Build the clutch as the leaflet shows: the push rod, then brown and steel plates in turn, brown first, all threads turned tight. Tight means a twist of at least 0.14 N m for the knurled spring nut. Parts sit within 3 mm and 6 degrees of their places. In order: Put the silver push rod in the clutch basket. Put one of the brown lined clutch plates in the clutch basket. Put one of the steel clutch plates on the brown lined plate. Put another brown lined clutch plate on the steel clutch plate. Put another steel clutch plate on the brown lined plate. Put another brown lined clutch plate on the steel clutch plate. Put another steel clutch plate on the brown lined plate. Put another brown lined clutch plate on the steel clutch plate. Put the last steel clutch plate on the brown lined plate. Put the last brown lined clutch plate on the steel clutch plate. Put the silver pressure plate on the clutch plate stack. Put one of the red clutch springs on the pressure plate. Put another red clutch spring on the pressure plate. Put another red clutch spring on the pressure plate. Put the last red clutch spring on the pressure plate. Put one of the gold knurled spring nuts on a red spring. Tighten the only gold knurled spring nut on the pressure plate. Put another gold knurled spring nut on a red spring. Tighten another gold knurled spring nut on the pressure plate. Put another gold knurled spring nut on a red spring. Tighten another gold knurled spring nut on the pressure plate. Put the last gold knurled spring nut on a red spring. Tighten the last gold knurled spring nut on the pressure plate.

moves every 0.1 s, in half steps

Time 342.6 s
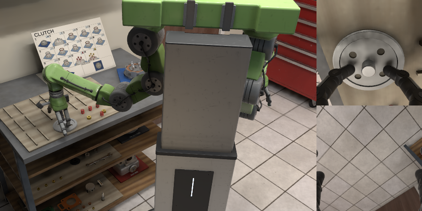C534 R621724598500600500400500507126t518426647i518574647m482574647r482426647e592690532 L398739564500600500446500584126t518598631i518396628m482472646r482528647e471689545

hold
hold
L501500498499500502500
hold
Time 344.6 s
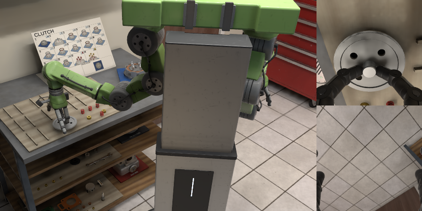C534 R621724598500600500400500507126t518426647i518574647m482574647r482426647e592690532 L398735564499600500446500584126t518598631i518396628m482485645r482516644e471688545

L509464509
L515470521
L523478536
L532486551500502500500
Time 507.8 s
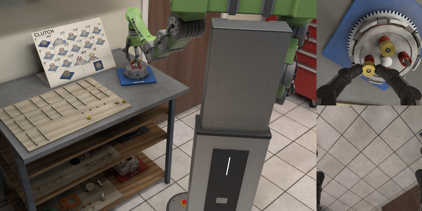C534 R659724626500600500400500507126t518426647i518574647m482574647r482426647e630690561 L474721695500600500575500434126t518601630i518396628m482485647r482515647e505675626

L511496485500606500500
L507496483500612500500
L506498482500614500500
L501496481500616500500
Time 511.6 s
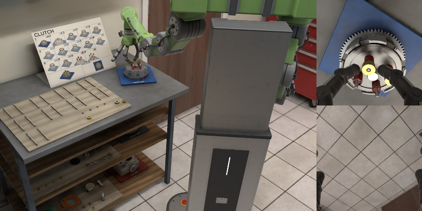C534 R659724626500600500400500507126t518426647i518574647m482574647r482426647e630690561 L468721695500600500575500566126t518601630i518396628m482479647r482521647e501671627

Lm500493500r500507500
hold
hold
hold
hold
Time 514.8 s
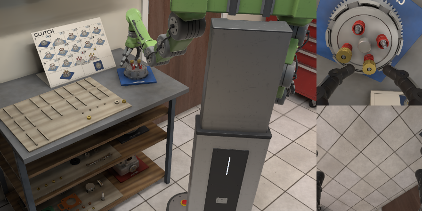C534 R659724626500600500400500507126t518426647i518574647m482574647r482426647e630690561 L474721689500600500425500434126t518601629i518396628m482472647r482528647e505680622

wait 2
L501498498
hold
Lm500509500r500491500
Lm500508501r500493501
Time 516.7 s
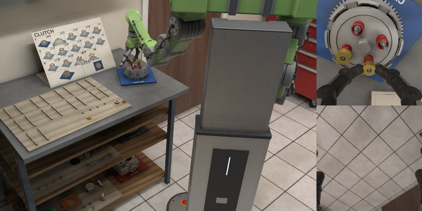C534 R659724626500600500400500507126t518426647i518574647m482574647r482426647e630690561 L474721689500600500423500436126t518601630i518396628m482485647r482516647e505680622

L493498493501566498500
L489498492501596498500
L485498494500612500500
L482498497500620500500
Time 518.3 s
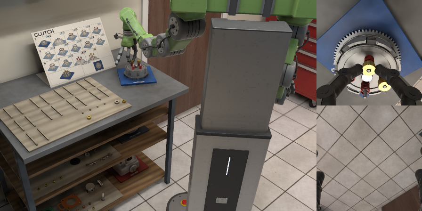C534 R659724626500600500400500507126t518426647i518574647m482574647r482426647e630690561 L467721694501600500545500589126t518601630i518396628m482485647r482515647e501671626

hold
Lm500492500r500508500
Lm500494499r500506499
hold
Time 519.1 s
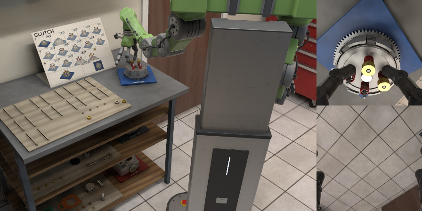C534 R659724626500600500400500507126t518426647i518574647m482574647r482426647e630690561 L467721694500600500545500590126t518601630i518396628m482473646r482527646e501671626

hold
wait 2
L499482494
L497466488500498500500
L487470461500494500500
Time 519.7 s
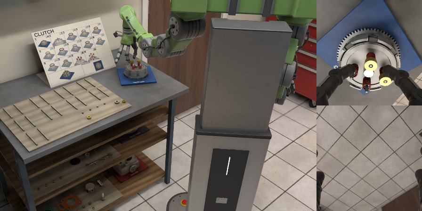C534 R659724626500600500400500507126t518426647i518574647m482574647r482426647e630690561 L466717693500600500544500590126t518601629i518396628m482473646r482528647e501671626

L476486428500490500500
L466498404500486500500
L462502396498482499500
L460506392498482499500
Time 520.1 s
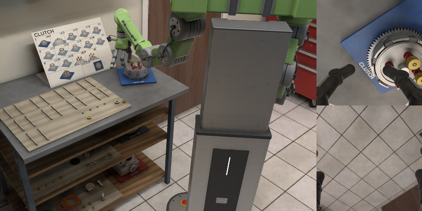C534 R659724626500600500400500507126t518426647i518574647m482574647r482426647e630690561 L459717674500600501534499594126t518601629i518396628m482473646r482528647e500678614

L462508393498482499500
L462508393497482500500
L462510393497482500500
L460510392497484500500
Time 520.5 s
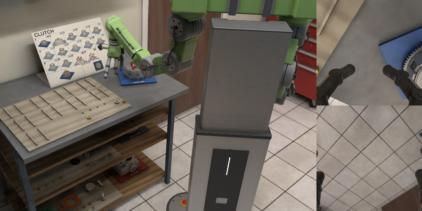C534 R659724626500600500400500507126t518426647i518574647m482574647r482426647e630690561 L452719655500600501524499597126t518601629i518396628m482473646r482528647e500683601

L461512390498484499500
L461512390498482499500
L462514393497482500500
L462514393497482500500
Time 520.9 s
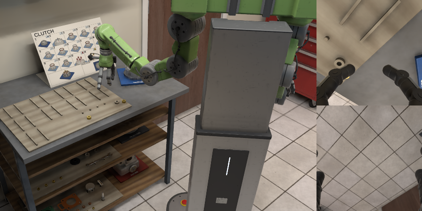C534 R659724626500600500400500507126t518426647i518574647m482574647r482426647e630690561 L443722631500600501510499599126t518601629i518396628m482473646r482528647e501685590

L462516393497484500500
L462514393500484500500
L463514394500482500500
L463514394497482500500
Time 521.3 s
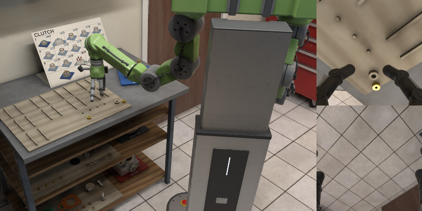C534 R659724626500600500400500507126t518426647i518574647m482574647r482426647e630690561 L435724612501600501500499600126t518601629i518396628m482473646r482528647e501688581

L462512396497484500500
L463512399499484502500
L465512403499484502500
L470512416499486502500
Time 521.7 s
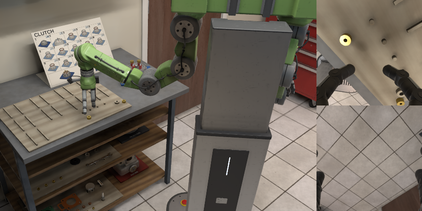C534 R659724626500600500400500507126t518426647i518574647m482574647r482426647e630690561 L427727591500600501488499599126t518601629i518396628m482473646r482528647e499688574

L475508430499488502500
L482506450497492500500
L488506466498494499500
L496504482
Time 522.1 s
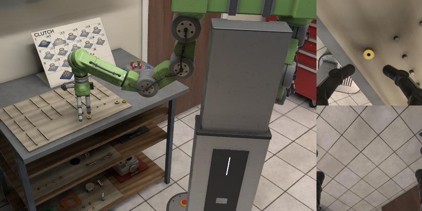C534 R659724626500600500400500507126t518426647i518574647m482574647r482426647e630690561 L423729579501600500481500598126t518601629i518396628m482473646r482528647e496688571

L500500493e512466497
hold
Le513466499
Le513466499
Le513466499
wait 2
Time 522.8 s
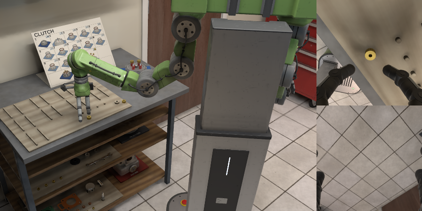C534 R659724626500600500400500507126t518426647i518574647m482574647r482426647e630690561 L423729579501600500481500598126t518601629i518396628m482473646r482528647e496688571

L499512502500500503500
L498524503
L500532503
L502528501
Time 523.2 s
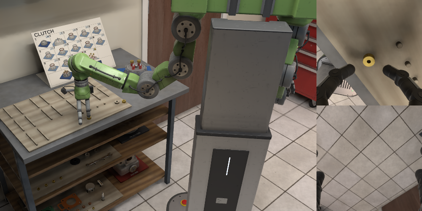C534 R659724626500600500400500507126t518426647i518574647m482574647r482426647e630690561 L422735580500600500481500598126t518601629i518396628m482473646r482528647e496690571

L501524498
L501520498
L503518500
L503514500
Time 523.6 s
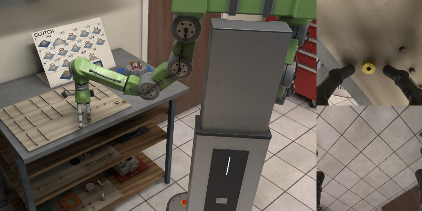C534 R659724626500600500400500507126t518426647i518574647m482574647r482426647e630690561 L422739580500600500481500598126t518601629i518396628m482473646r482528647e497692571

hold
L501502498
hold
hold
L501498498
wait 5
Lm500507501r500493501
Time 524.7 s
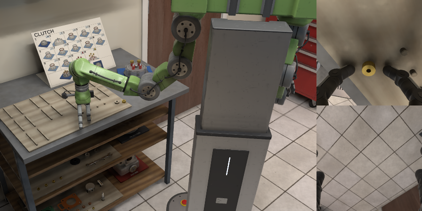C534 R659724626500600500400500507126t518426647i518574647m482574647r482426647e630690561 L422740580500600500481500598126t518601629i518396628m482473646r482528647e497692571

hold
Lm500507501r500493501
Lm500507501r500493501
Lm500506501r500493501
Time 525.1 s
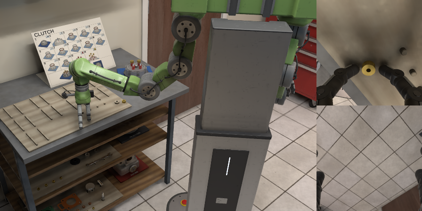C534 R659724626500600500400500507126t518426647i518574647m482574647r482426647e630690561 L422739580500600500481500598126t518601629i518396628m482480648r482521648e497692571

Lm500507501r500493501
Lm500507500r500493500
Lm500504500r500496500
Lm500502500r500499500
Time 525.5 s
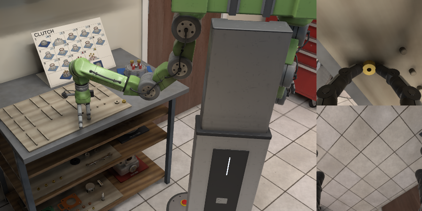C534 R659724626500600500400500507126t518426647i518574647m482574647r482426647e630690561 L422739580500600500481500598126t518601630i518396628m482484649r482517649e497692571

Lm500501500
Lm500500501r500501500
hold
Lm500498501r500502501
Lm500497501r500501501
Lm500496501r500500501
Lm500495501r500501501
Lr500503501
Lr500504502
Lm500496501r500505502
L501502498m500495501r500506502
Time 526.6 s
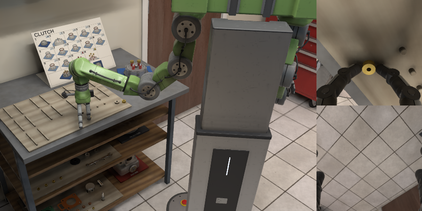C534 R659724626500600500400500507126t518426647i518574647m482574647r482426647e630690561 L422739580500600500481500598126t518601630i518396628m482482650r482517650e497692571

hold
hold
Lm500507497r500498498
hold
hold
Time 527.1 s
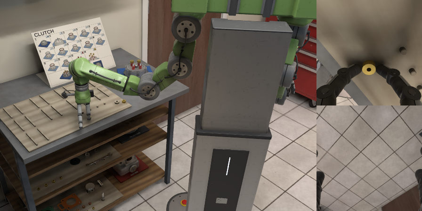C534 R659724626500600500400500507126t518426647i518574647m482574647r482426647e630690561 L422739580500600500481500598126t518601630i518396628m482484648r482517649e497692571

hold
Lm500503499
Lm500504499
Lm500504498
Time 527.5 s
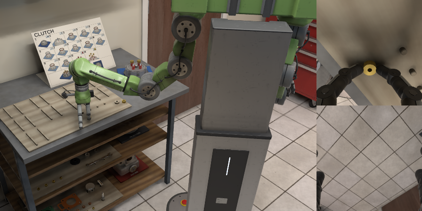C534 R659724626500600500400500507126t518426647i518574647m482574647r482426647e630690561 L422739580500600500481500598126t518601630i518396628m482485648r482518649e497692571

Lm500504498
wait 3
Lr500499500
hold
Lm500503499
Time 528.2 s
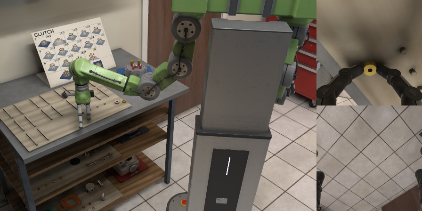C534 R659724626500600500400500507126t518426647i518574647m482574647r482426647e630690561 L422739580500600500481500598126t518601630i518396628m482486647r482518649e497692571

hold
Lm500493500r500508500
Lm500494499
Lm500494499r500507499
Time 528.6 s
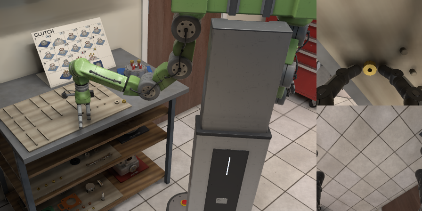C534 R659724626500600500400500507126t518426647i518574647m482574647r482426647e630690561 L422739580500600500481500598126t518601630i518396628m482481646r482522648e497692571

Lm500492500r500508500
Lm500491501r500510500
Lm500493501r500511501
Lr500509502
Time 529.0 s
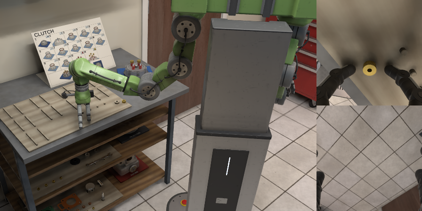C534 R659724626500600500400500507126t518426647i518574647m482574647r482426647e630690561 L422739580500600500481500598126t518601630i518396628m482473647r482531648e497692571

Lm500499500r500502502
Lr500495502
Lr500493502
Lr500491500
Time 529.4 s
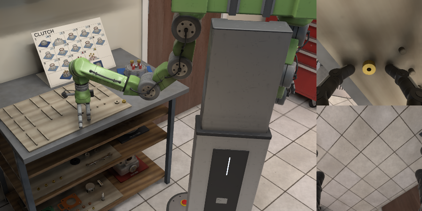C534 R659724626500600500400500507126t518426647i518574647m482574647r482426647e630690561 L422739580499600501481499598126t518601629i518396628m482472647r482531650e497692571

Lr500487498
L502504497r500487497
Lt500492507m500503500r500497498
Lt500499500r500505498
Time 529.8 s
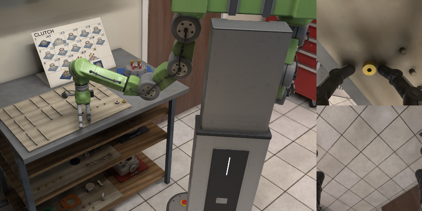C534 R659724626500600500400500507126t518426647i518574647m482574647r482426647e630690561 L422739580500600500481500598126t518598633i518396628m482473647r482521648e497692571

Lt500501499r500506499
Lr500506498
Lt500500499r500502499
Lt500500499r500499500
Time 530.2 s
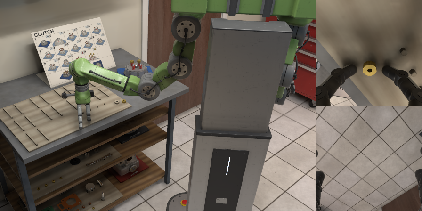C534 R659724626500600500400500507126t518426647i518574647m482574647r482426647e630690561 L422740580500600500481500598126t518600630i518396628m482475647r482527646e497692571

hold
Lt500499501
Lr500499500
hold
